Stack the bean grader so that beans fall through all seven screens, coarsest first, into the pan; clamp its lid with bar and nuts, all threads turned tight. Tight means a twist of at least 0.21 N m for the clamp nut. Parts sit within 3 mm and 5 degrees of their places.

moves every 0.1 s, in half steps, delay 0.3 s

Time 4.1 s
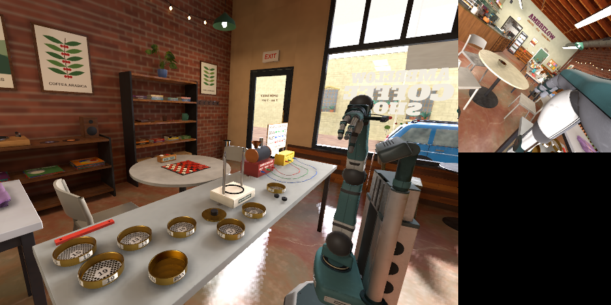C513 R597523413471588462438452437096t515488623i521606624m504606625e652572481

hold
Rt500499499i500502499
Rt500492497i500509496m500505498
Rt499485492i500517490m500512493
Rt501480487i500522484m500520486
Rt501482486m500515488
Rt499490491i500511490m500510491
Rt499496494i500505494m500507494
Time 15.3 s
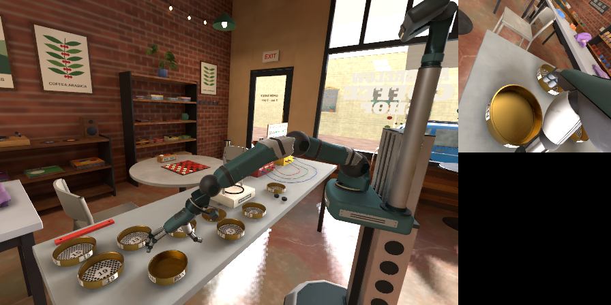C513 R460615398497600499406497465096t515464606i521629607m504630608e564530440

hold
hold
R484508491
R471522483
R472546484
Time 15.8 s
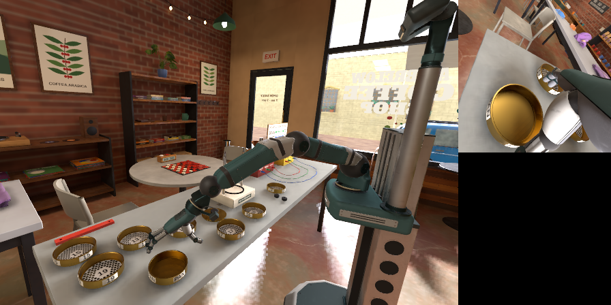C513 R460615398497600499406497465096t515464606i521629607m504630608e564530440

R484560491
R495558497
R498546499
R500524500
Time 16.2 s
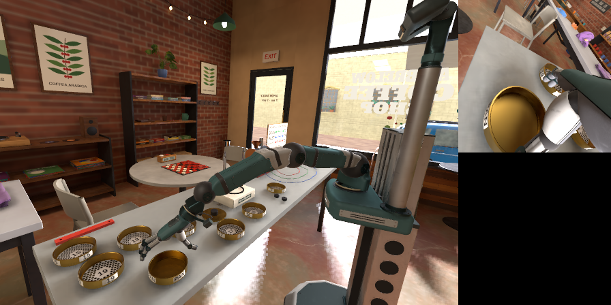C513 R455623395498600499406497465096t515464606i521629607m504630608e561544439

hold
R500500500
hold
hold
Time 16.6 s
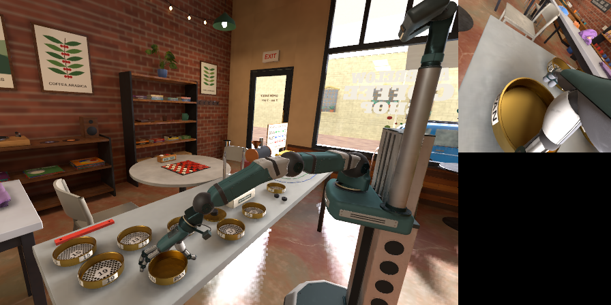C513 R455630395497600499406497465096t515464606i521629607m504630608e561549439

hold
Rt500504505i500495505m500495505
hold
Ri500496504m500495504
Rt500502503i500495504m500494504
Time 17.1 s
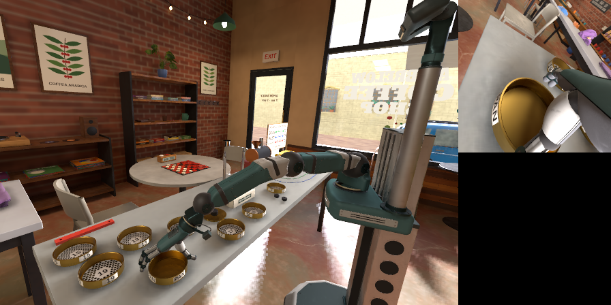C513 R455630395497600499406497465096t515464606i521629607m504630608e561550439

Rt500503502i500495504m500495504
Rt501503503i500495504m500495504
Rt500503502i500495504m500496504
Rt500503502i500495504m500495504
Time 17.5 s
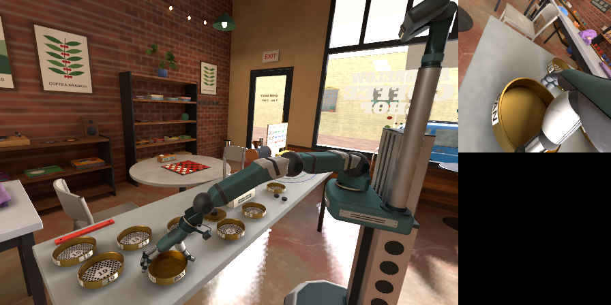C513 R455630395497600499406497465096t515469612i521622613m504622615e561550439

Rt500503502i500495504m500495504
Rt500503502i500499500m500494504
Rt500504502i500501499m500494503
Rt500501500i500496502m500498500
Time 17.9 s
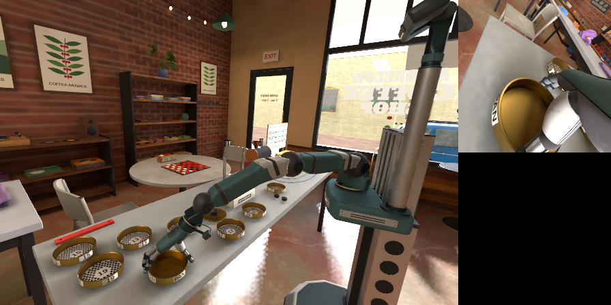C513 R455630395497600499406497465096t515473614i521618617m504618619e561550439

Rt500509503i500489505m500495500
Rt501519507i500481507m500491501
Rt501528509i499478507m500488502
hold
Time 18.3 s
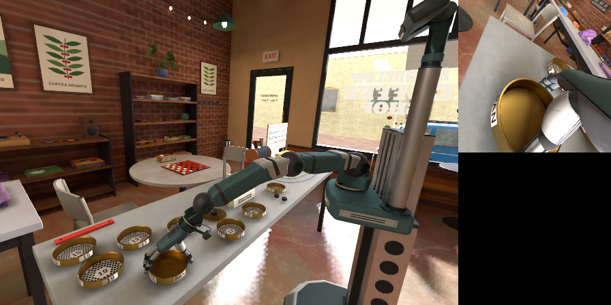C513 R455630395497600499406497465096t515475615i521617618m504615621e561549439

Rt500528508i499478507m501487503
hold
hold
R499468502
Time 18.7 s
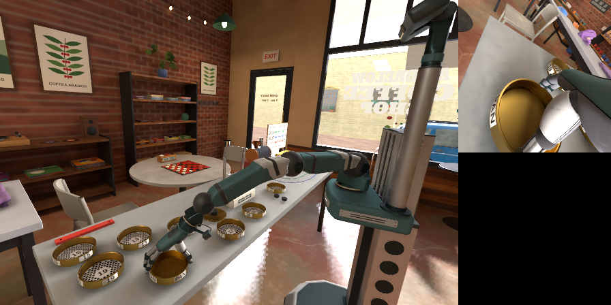C513 R455630395497600498406497465096t515478617i521614619m504613621e561549439

R501434503502500497500
R506404510502500497500
R516398524502502497500
R533416547502504497500
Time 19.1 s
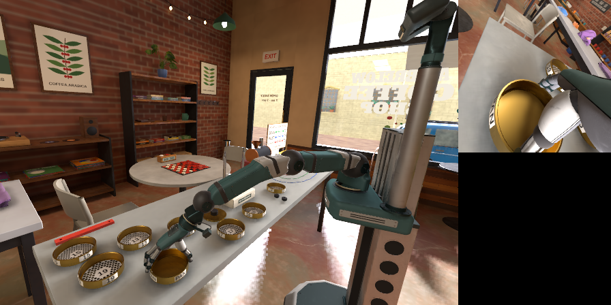C513 R455624395498600499406497465096t515478617i522614620m504613622e561545439

R552442570502508497500
R563470586501510498500
R566488592501510498500
R566500592501510498500
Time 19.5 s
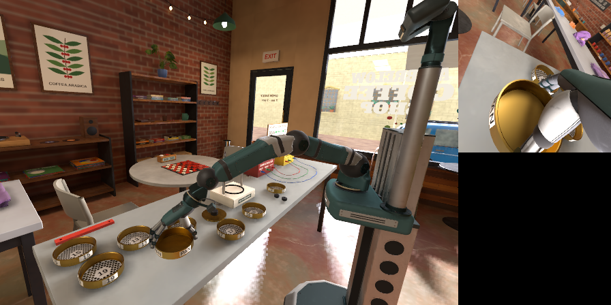C513 R460608401499600500406499467096t515478618i522614620m504613622e564529441

R566500592501512498500
R567498595501514498500
R567498595501514498500
R567500595501514498500
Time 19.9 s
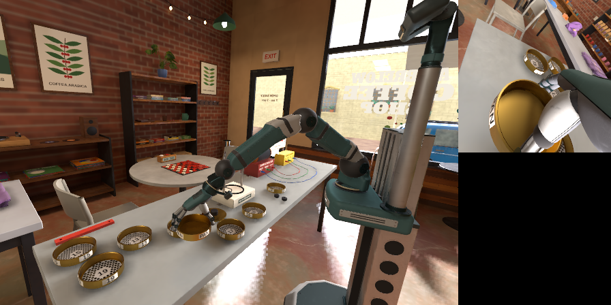C513 R475606422499600500403499475096t515478618i522614620m504613622e574505451

R567500595501514498500
R567500595501516498500
R566500597501516498500
R566500597501516498500
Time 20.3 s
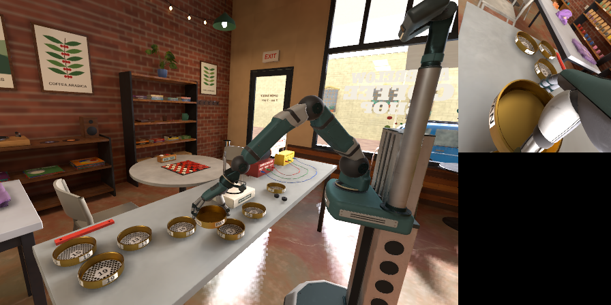C513 R487606438500600500401499484096t515478618i522614620m504613622e580496457

R566500597501518498500t499527507i498479506m501487502
R567500595500520500500
R566500597500520500500
R565498599501520498500
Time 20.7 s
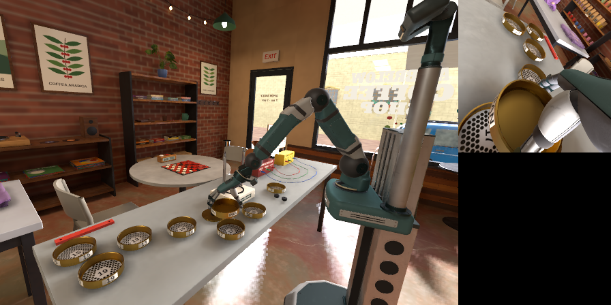C513 R501606457500600500400500495096t515478618i522614620m504613622e588488465

R561498601501522498500
R555500604501524498500
R550500608501526498500
R541500612500526500500
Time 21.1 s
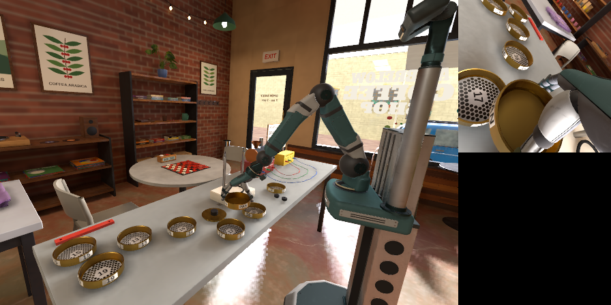C513 R515606476500600500400500510096t515478618i521614620m504613622e596483472

R537502615500528500500
R533502617501528498500
R532500614501526498500
R527500600502522501500
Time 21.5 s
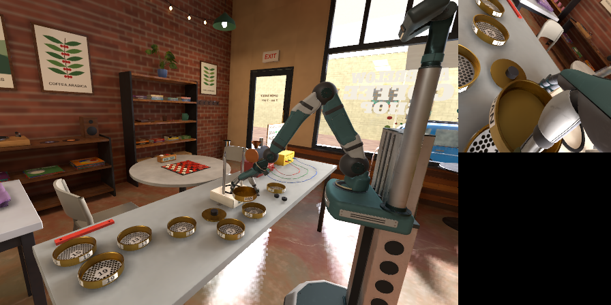C513 R525606500499600499405500530096t515478618i521614620m504613622e602481480

R523500579502518501500
R513500549
hold
hold
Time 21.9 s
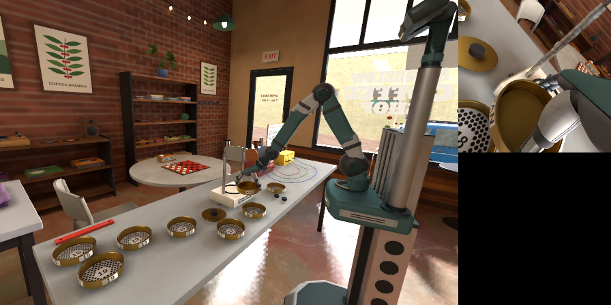C513 R530606517499600500410500544096t515478618i521614620m504613622e603481486

hold
hold
R502498501500500500500
R487498511
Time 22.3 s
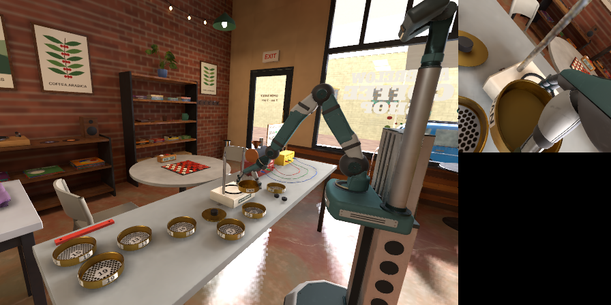C513 R531606521500600500411500546096t515478618i521614620m504613622e603481488

R461500530500502500500t500526507i498480506m502486503
R436502550500504500500
R420504564500504500500
R422502565500504500500
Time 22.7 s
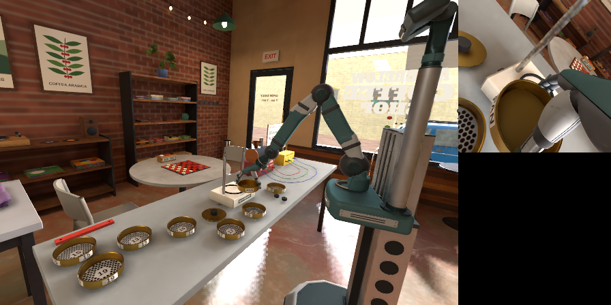C513 R528606524500600500412500547096t515478618i521614620m504613622e601483489

R434502556
R456500539502502501500
R480500518
R495498504
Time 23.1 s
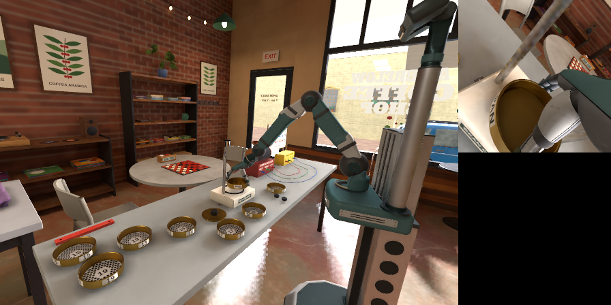C513 R513607536501600500413501549096t515478618i521614620m504613622e592491496

hold
hold
hold
hold
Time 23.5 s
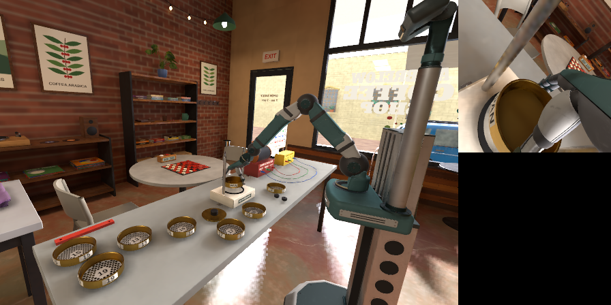C513 R510607539500600500413500549096t515478618i521614620m504613622e591492497

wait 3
R500510500501500503500
R500520500
R500522500500500500500
R500518500498500496500
R500514500
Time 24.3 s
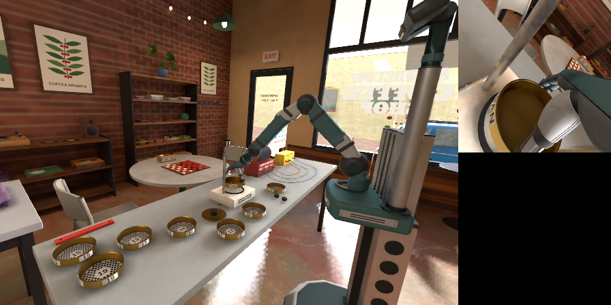C513 R510609539499600501413499550096t515478618i521614620m504613622e591492497

R500512500
R499508502
R496506502
R496504502501500503500
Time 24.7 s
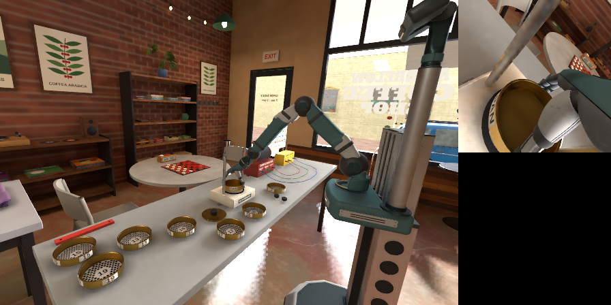C513 R510613539501600500413501550096t515478618i521614620m504613622e588495498

R500506500502500504500
R503506499503500506500
R503506499503500506500t499525507
R503506499503500506500
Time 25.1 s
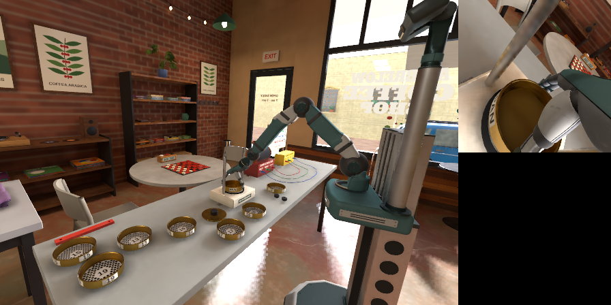C513 R510614539499600500413499550096t515478618i521614620m504613622e588496499

R503506499502500504500
hold
R500502500500500500500
hold
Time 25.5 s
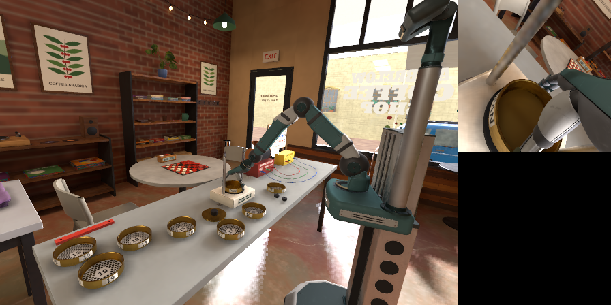C513 R510615539495600503413494550096t516478618i521614620m504612622e588496499

hold
Rt499514505i499491503m501493501
Rt501500500i500500501m500499500
Rt501498499i500502499m500502499
Rt502496497i500503497m500504497
Rt501492494i500508492m500512490
Rt497487487i499511488m500518485
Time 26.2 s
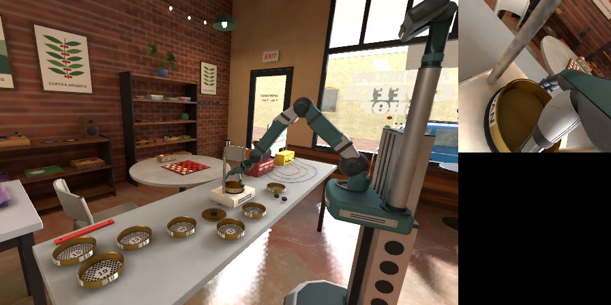C513 R510615539495600503413494550096t515477617i521616619m504613622e587496499

Rt498490488i500513487m500513489
Rt499495494i500507493
Rt501499499i500503498
Ri500500501
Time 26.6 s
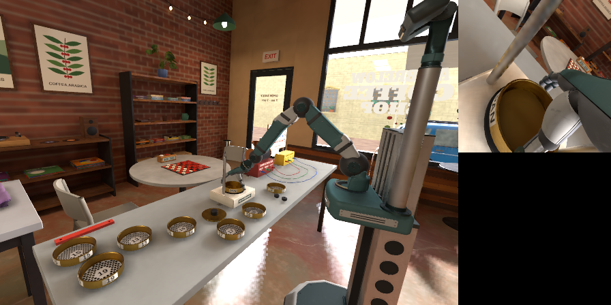C513 R510616539495600503413494550096t515466609i521625610m504628611e587496499

R505484496499500497500
R512454491497500494500
R532442473495498492500
R560456449497498494500
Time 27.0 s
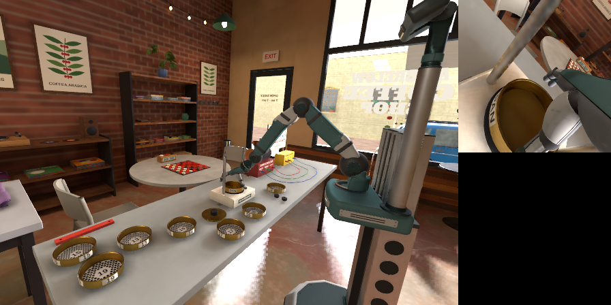C513 R510615539495600503413494550096t515464606i521630606m504631608e588495498

R577480429498494496500m500499500
R579494417499492497500
R570504404499488497500
R557510396498484499500
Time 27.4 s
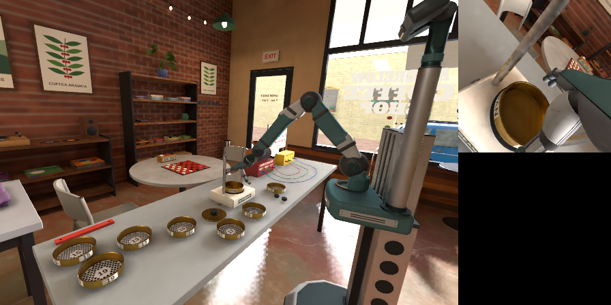C513 R519606531499600501413499548096t515464606i521630607m504631608e598486492

R541514399498482499500
R529514412498484499500
R516510437498488499500
R508504467
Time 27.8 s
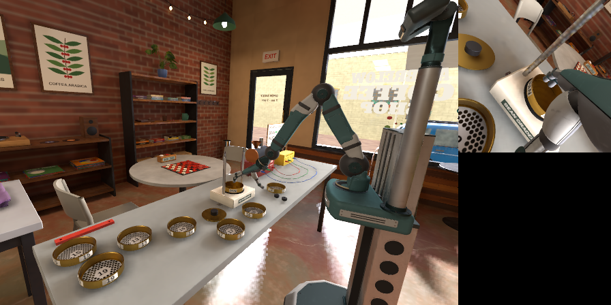C513 R531606515499600501409499541096t515464606i521630607m504630608e604481485

R500500488
hold
hold
hold
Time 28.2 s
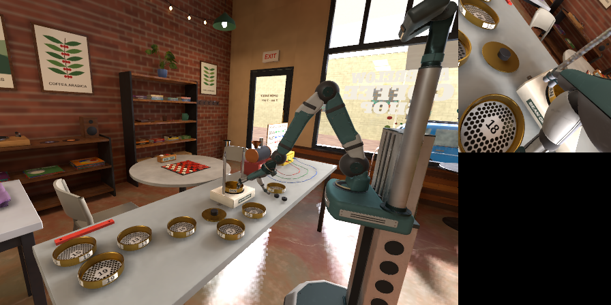C513 R536608502500600500406500534096t515464606i521630607m504630608e605479481

hold
B500500504
B500500512
B500500523
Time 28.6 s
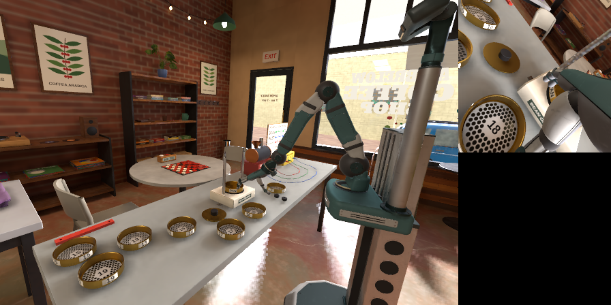C513 R535608502500600500406500534096t515464606i521630607m504630608e605479481

B500500532
B500500540
R499500497 B500500548
B500500556
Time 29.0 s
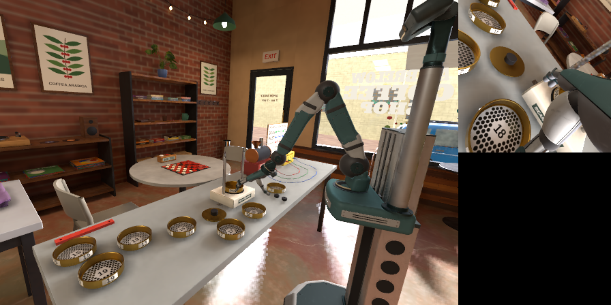C513 R533608495500600500404500528096t515464606i521630607m504630608e604479478

B500500563
B500500569
B500500574
R500500500500498500500 B500500578
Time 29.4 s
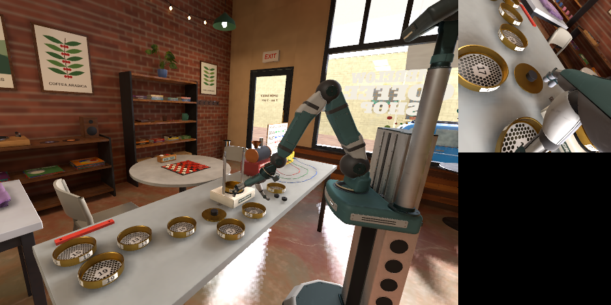C513 R530608475500600500401500513096t515464606i521630607m504630608e602479470

B500500582
B500500585
R501500498500500500500 B500500586
B500500587
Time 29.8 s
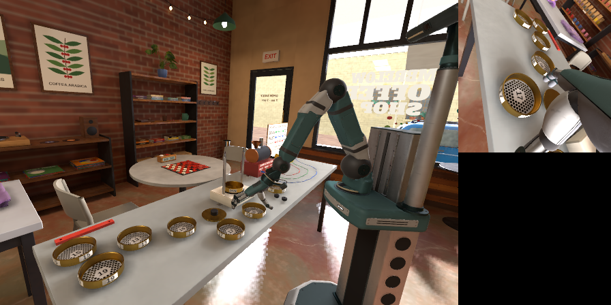C513 R530608448500600500400500490096t515464606i521630607m504630608e602479458

B500500586
B500500584
B500500582
B500500578
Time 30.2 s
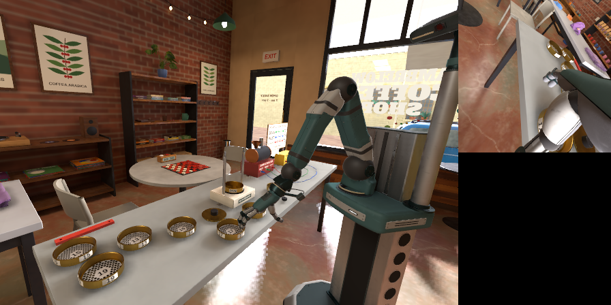C513 R536609421500600500405500469096t515464606i521630607m504630608e603479449

B500500573
B500500567
R499500502 B500500561
B500500554
